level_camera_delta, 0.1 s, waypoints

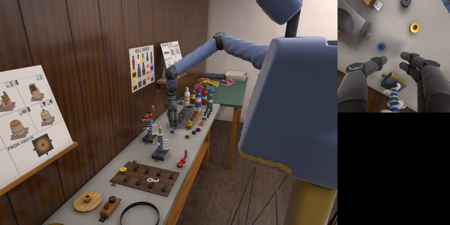R 16 637 1424, 1 100 -3, 29 -3 -96, 32, tips 0 -28 176, 15 27 178, -15 26 178. Base. Camera 736, 0 36 93, 100 1 0

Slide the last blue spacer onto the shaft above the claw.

R502534550501494500501t500500500i500501500m500501500 B500500500
